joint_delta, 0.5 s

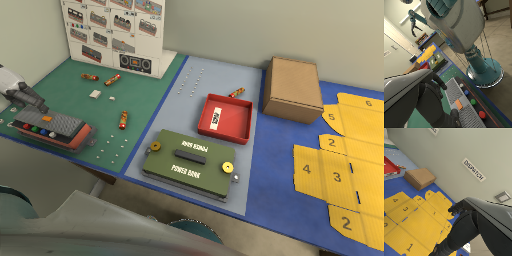R joints -1 73 76 127 96 -116 23, 315 -453 268, -1 0 -100, 100 0 -1, 96, tips 15 -12 123, 21 106 124, 4 106 125. L joints 96 105 -82 98 128 -96 -92, 305 494 105, -3 1 -100, -2 100 1, 34, tips 15 -13 112, 15 -82 115, 6 -43 74. Torso joints 207. Base. Head 18 57. Camera 178 22 425, 52 17 -84, 31 -95 0

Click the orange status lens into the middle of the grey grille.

R498495497503496502498500 L553619518583509525639512t500509511i500493509m500500500 T503
